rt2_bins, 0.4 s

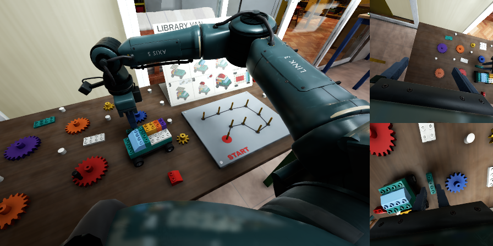R 481 -31 57, 0 0 -100, 100 -5 0, 24. L 369 401 340, 56 1 -83, 0 -100 -1, 110. Base. Head -26 46. Camera 102 -35 398, 63 -30 -72, -44 -90 0

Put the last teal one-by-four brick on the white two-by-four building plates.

0 128 127 104 128 128 128 199 128 128 128 128 128 128 0 128 128 128 128 128
